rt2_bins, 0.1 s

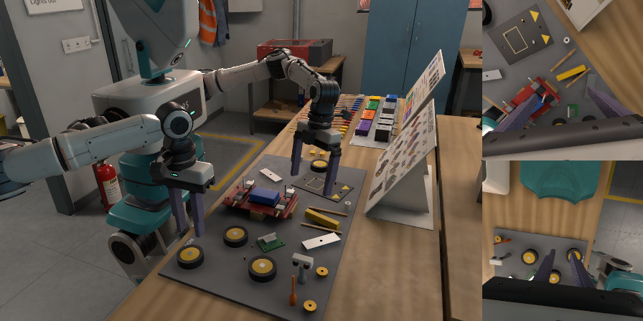R 340 -295 176, 0 0 -100, -100 0 0, 37. L 522 51 144, -8 -12 -99, 84 -54 0, 128. Base. Camera 732 -789 658, -41 79 -46, 90 43 -5

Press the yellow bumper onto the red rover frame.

0 128 128 128 128 128 128 181 137 128 121 125 129 143 0 128 128 128
